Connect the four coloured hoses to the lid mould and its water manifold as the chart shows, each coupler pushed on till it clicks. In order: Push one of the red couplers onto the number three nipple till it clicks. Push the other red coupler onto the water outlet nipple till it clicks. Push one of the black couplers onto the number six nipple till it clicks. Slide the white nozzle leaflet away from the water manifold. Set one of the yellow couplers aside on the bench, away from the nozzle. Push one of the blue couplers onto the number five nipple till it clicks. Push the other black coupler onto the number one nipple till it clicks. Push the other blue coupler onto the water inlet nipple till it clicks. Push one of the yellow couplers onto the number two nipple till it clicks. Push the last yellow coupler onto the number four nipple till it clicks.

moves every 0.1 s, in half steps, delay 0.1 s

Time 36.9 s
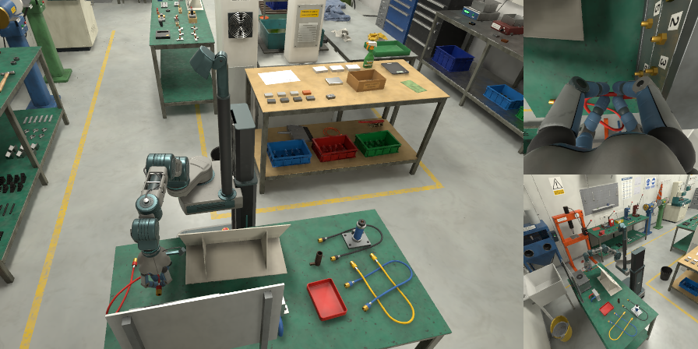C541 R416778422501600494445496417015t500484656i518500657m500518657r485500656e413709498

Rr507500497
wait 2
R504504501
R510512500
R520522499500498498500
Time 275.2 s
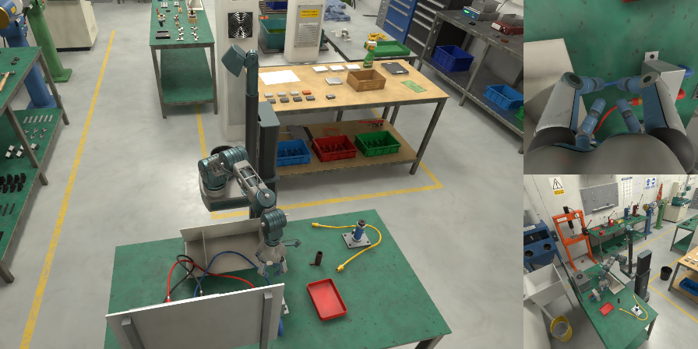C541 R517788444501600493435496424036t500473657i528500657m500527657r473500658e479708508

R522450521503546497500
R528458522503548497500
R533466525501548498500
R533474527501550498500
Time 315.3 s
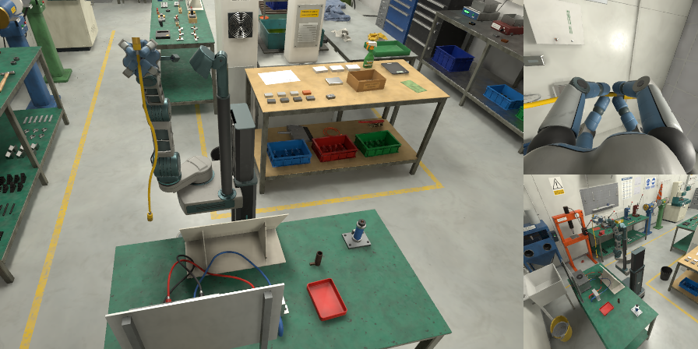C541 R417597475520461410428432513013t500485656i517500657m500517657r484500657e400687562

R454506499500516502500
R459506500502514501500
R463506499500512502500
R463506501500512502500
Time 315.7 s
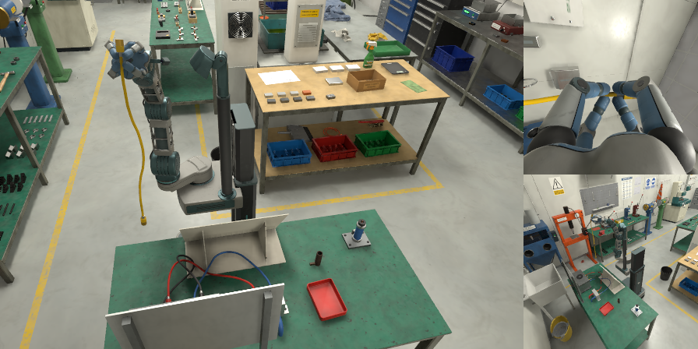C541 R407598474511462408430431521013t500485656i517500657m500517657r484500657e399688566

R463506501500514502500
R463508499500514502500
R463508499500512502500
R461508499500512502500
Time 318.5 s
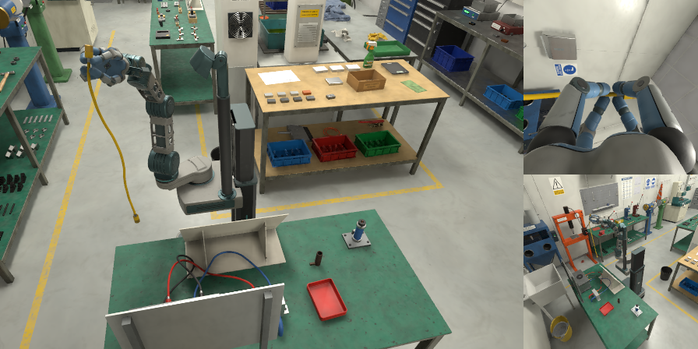C541 R387602474490461408441428537013t500485656i517500657m500517657r484500657e399688572

hold
hold
hold
hold
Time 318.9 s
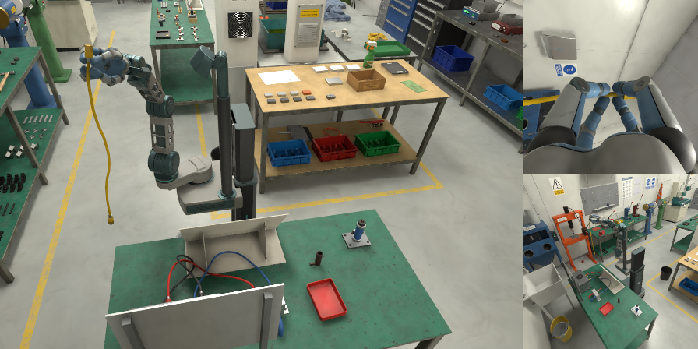C541 R387602474490461408441428537013t500485656i517500657m500517657r484500657e399688572

hold
hold
hold
hold
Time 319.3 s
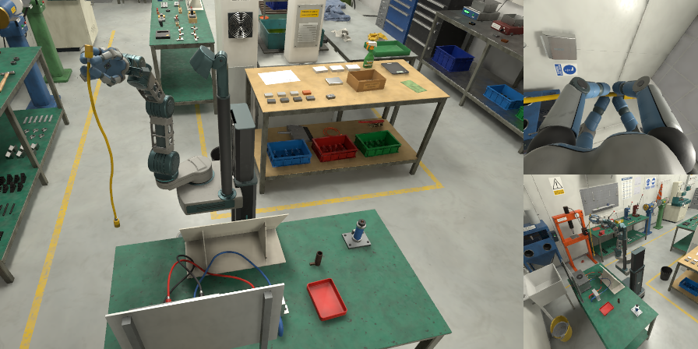C541 R387602474490461408441428537013t500485656i517500657m500517657r484500657e399688572

hold
hold
hold
hold
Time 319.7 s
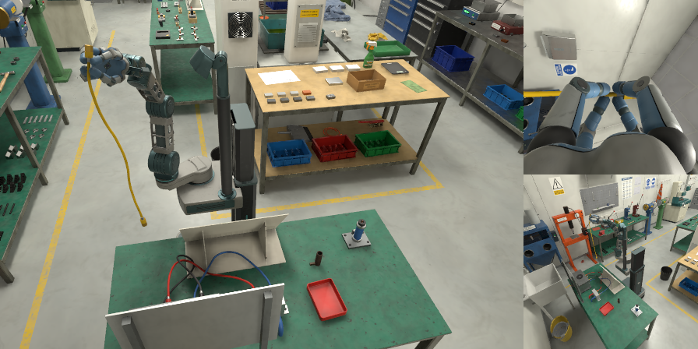C541 R387602474490461408441428537013t500485656i517500657m500517657r484500657e399688572

hold
hold
hold
hold
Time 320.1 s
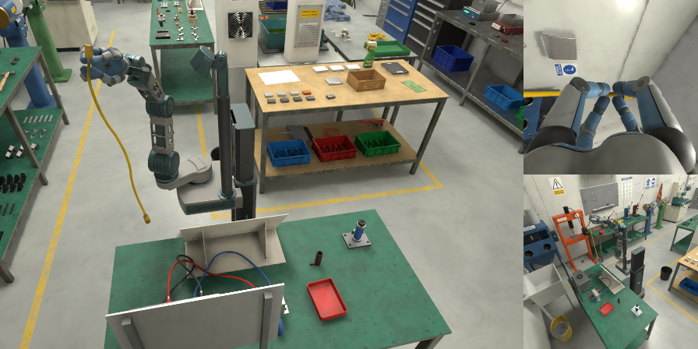C541 R387602474490461408441428537013t500485656i517500657m500517657r484500657e399688572

hold
hold
hold
hold
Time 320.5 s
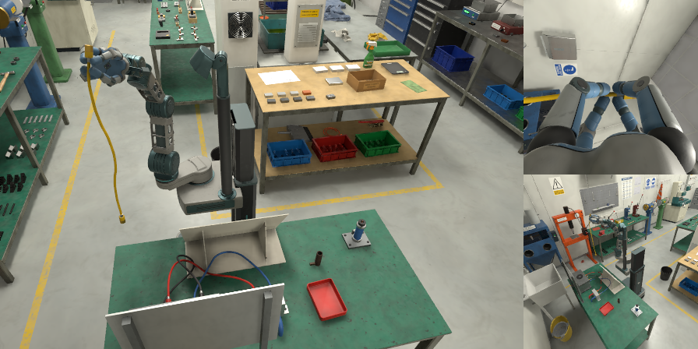C541 R387602474490461408441428537013t500485656i517500657m500517657r484500657e399688572

hold
hold
hold
hold
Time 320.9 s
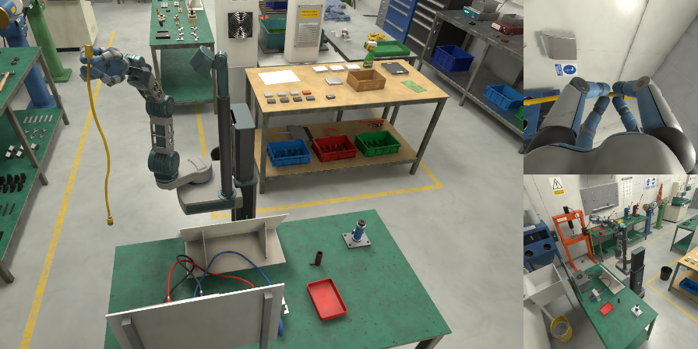C541 R387602474490461408441428537013t500485656i517500657m500517657r484500657e399688572

hold
hold
hold
hold
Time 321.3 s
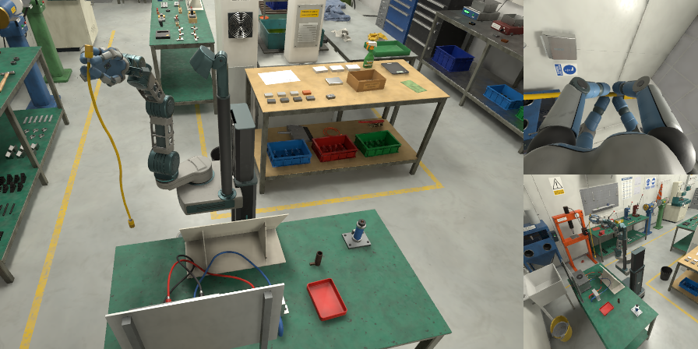C541 R387602474490461408441428537013t500485656i517500657m500517657r484500657e399688572

hold
hold
hold
hold
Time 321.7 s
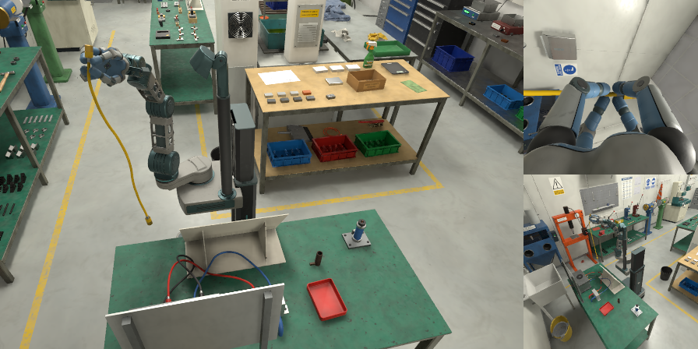C541 R387602474490461408441428537013t500485656i517500657m500517657r484500657e399688572

hold
hold
hold
hold
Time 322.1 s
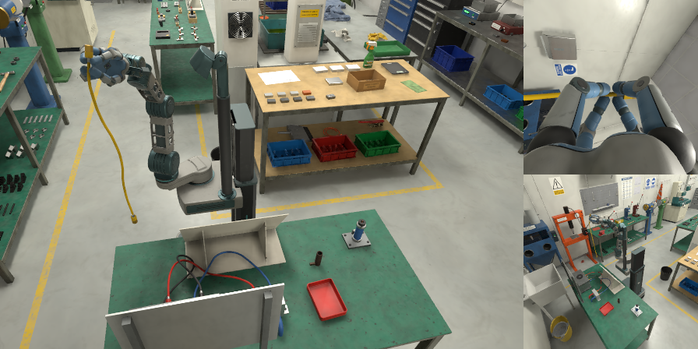C541 R387602474490461408441428537013t500485656i517500657m500517657r484500657e399688572

hold
hold
hold
hold
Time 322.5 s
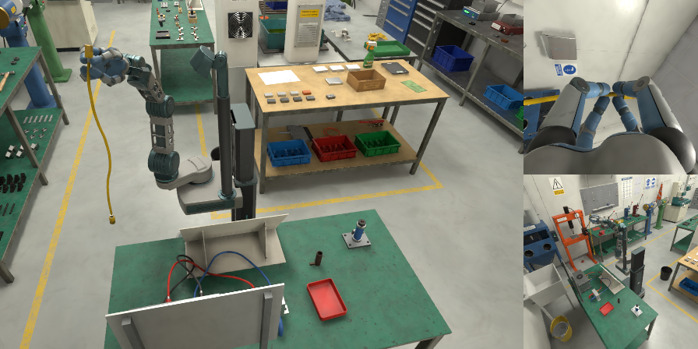C541 R387602474490461408441428537013t500485656i517500657m500517657r484500657e399688572

hold
hold
hold
hold
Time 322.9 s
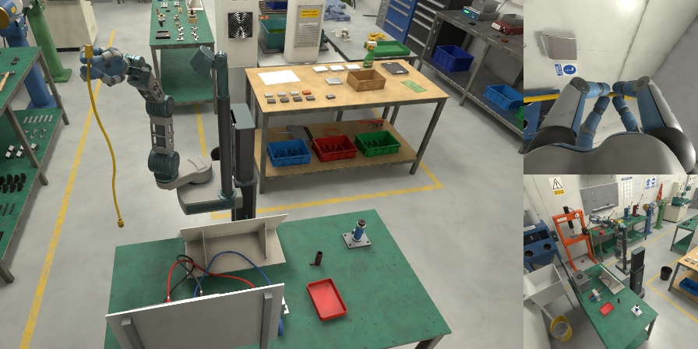C541 R387602474490461408441428537013t500485656i517500657m500517657r484500657e399688572

hold
hold
hold
hold
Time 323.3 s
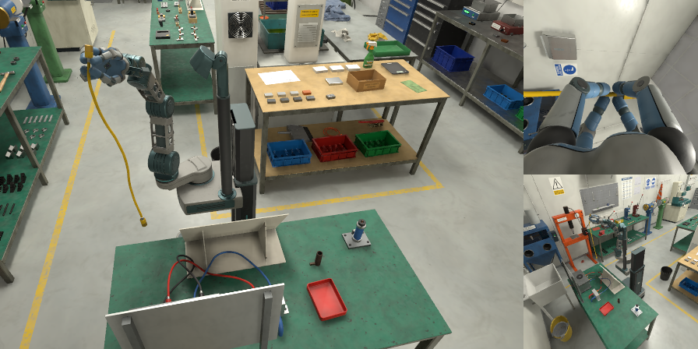C541 R387602474490461408441428537013t500485656i517500657m500517657r484500657e399688572

hold
hold
hold
hold
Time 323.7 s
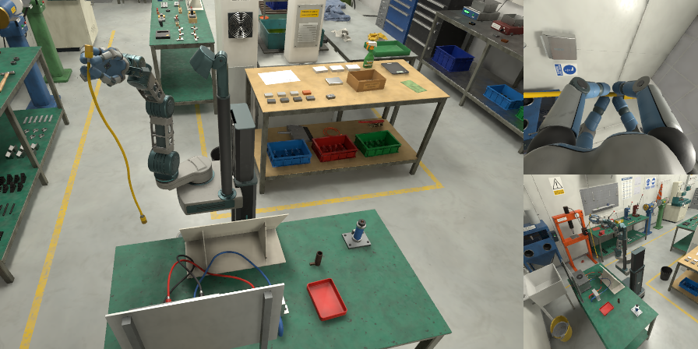C541 R387602474490461408441428537013t500485656i517500657m500517657r484500657e399688572

hold
hold
hold
hold
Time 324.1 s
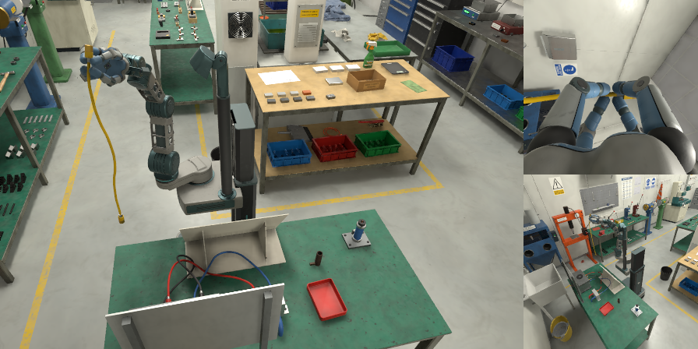C541 R387602474490461408441428537013t500485656i517500657m500517657r484500657e399688572

hold
hold
hold
hold
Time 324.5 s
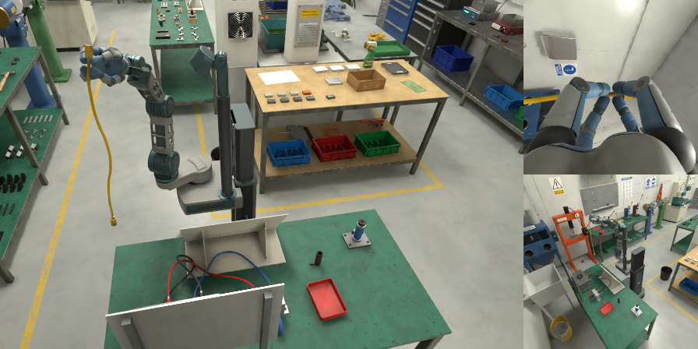C541 R387602474490461408441428537013t500485656i517500657m500517657r484500657e399688572

hold
hold
hold
hold
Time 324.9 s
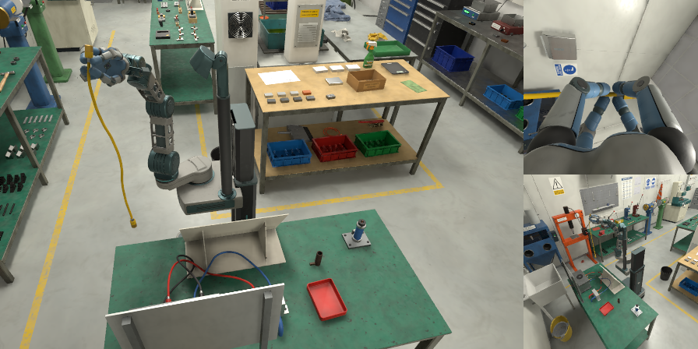C541 R387602474490461408441428537013t500485656i517500657m500517657r484500657e399688572

hold
hold
hold
hold
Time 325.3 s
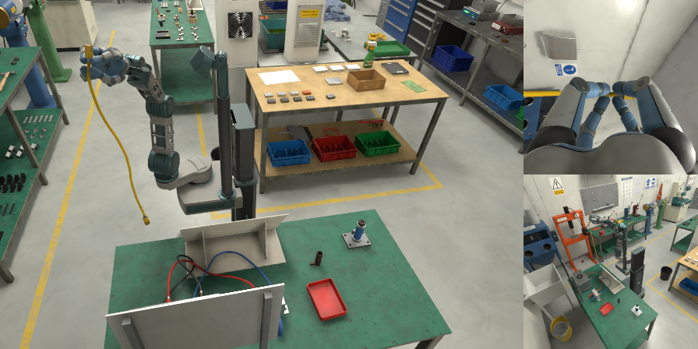C541 R387602474490461408441428537013t500485656i517500657m500517657r484500657e399688572

hold
hold
hold
hold
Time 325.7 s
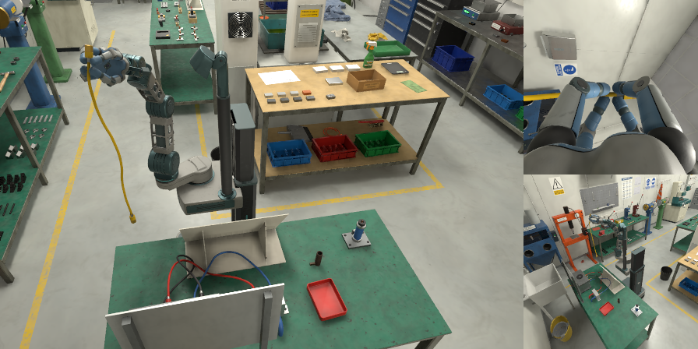C541 R387602474490461408441428537013t500485656i517500657m500517657r484500657e399688572

hold
hold
hold
hold
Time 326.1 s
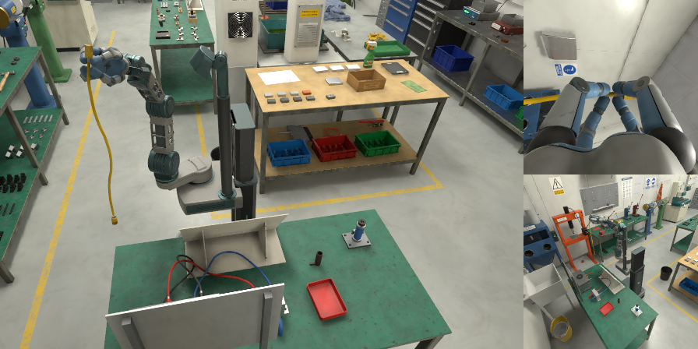C541 R387602474490461408441428537013t500485656i517500657m500517657r484500657e399688572

hold
hold
hold
hold
